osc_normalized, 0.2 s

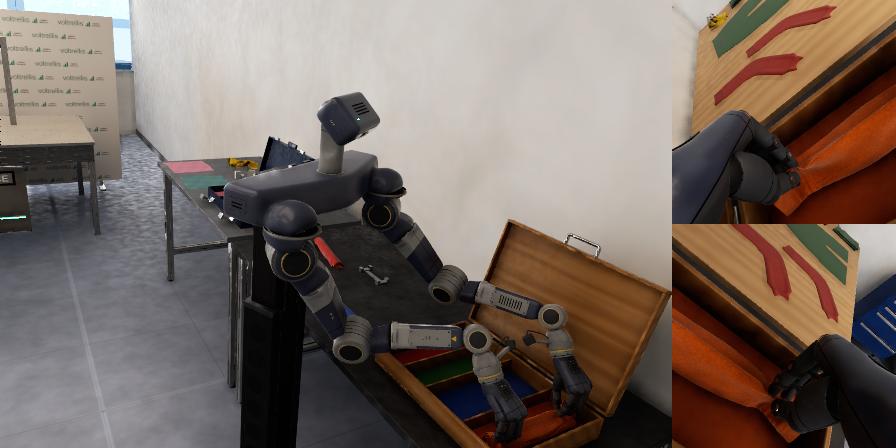R 575 24 915, 2 4 -100, 93 -37 1, 1, tips 12 35 125, 23 49 125, 4 52 126, -13 47 122, -28 49 109. L 666 201 915, -2 -5 -100, -85 53 0, 0, tips 17 -37 125, 22 -52 126, 4 -49 126, -12 -47 122, -27 -49 109. Base. Camera 742 -1096 1799, -49 80 -35, 83 55 8

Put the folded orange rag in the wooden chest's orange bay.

[-0.021, 0.014, -0.019, 0.000, 0.000, 0.000, 1.00, 0.000, 0.000, 0.000, 0.000, 0.000, 0.000, 0.000, 0.000, 0.000, 0.000, 0.000, 0.000, 0.000, 0.000, 0.000, -0.020, 0.012, -0.023, 0.000, 0.000, 0.000, 1.00, 0.000, 0.000, 0.000, 0.000, 0.000, 0.000, 0.000, 0.000, 0.000, 0.000, 0.000, 0.000, 0.000, 0.000, 0.000, 0.000, 0.000, 0.000]
